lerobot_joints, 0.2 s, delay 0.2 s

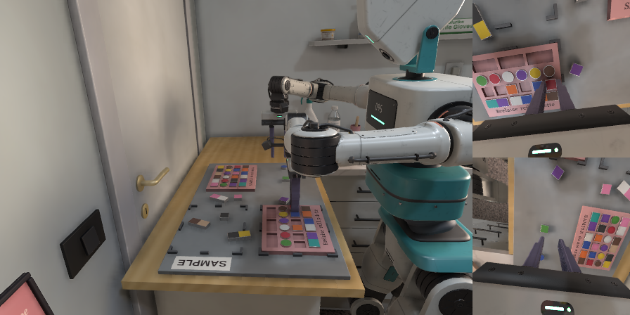R joints 84 61 -73 117 93 -102 -34, 399 -270 118, 0 0 -100, 100 0 0, 37. L joints 90 12 -94 105 -92 86 93, 363 -14 39, 0 0 -100, 0 -100 0, 27. Torso joints 383. Base. Camera 446 829 509, 10 -93 -34, -99 -9 -5
{"right_j1.pos": 84.3, "right_j2.pos": 60.6, "right_j3.pos": -73.1, "right_j4.pos": 116.8, "right_j5.pos": 92.7, "right_j6.pos": -102.0, "right_j7.pos": -34.0, "right_grip.pos": 29, "left_j1.pos": 89.5, "left_j2.pos": 11.8, "left_j3.pos": -94.5, "left_j4.pos": 104.7, "left_j5.pos": -91.7, "left_j6.pos": 85.7, "left_j7.pos": 92.8, "left_grip.pos": 21, "t1.pos": 382.7, "forward.pos": 0.0, "left.pos": 0.0, "turn_left.pos": 0.0}

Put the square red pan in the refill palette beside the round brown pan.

{"right_j1.pos": 84.3, "right_j2.pos": 60.6, "right_j3.pos": -73.1, "right_j4.pos": 116.8, "right_j5.pos": 92.7, "right_j6.pos": -102.0, "right_j7.pos": -34.0, "right_grip.pos": 29, "left_j1.pos": 89.7, "left_j2.pos": 11.8, "left_j3.pos": -94.4, "left_j4.pos": 104.8, "left_j5.pos": -91.6, "left_j6.pos": 85.8, "left_j7.pos": 92.8, "left_grip.pos": 29, "t1.pos": 382.7, "forward.pos": 0.0, "left.pos": 0.0, "turn_left.pos": 0.0}
